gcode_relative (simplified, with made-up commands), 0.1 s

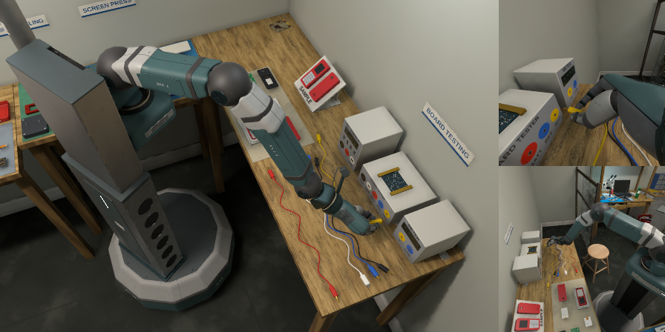R 235 -733 854, 62 -44 -65, -56 -83 3, 3, tips 16 32 124, 16 54 126, 7 44 63. Base. Camera -381 -776 1908, 44 35 -83, 60 -80 -2

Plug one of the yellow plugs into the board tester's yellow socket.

G91 G1 X2.9 Y2.7 Z-0.4 A-0.7 B0.8 C1.0 S0.0
